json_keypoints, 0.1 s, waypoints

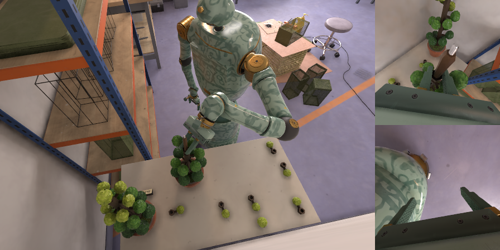R 27 -284 341, 0 1 -100, -1 -100 -1, 110. L 575 305 1053, 73 0 -68, 1 -100 0, 24. Base. Camera 760 583 1715, -33 -45 -83, -76 65 -5
{"right": {"points": [27.2, -285.5, 461.2, 27.8, -219.1, 342.0, 26.5, -349.1, 340.4]}, "left": {"points": [487.0, 304.5, 1134.8, 575.2, 282.8, 1053.3, 574.8, 327.0, 1053.2]}, "base": [0.0, 0.0, 0.000]}

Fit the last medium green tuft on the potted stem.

{"right": {"points": [26.8, -285.3, 461.0, 27.7, -219.1, 341.6, 26.1, -349.1, 340.4]}, "left": {"points": [486.6, 303.5, 1117.5, 574.9, 286.6, 1036.0, 574.3, 322.9, 1035.9]}, "base": [-0.1, 0.1, 0.000]}
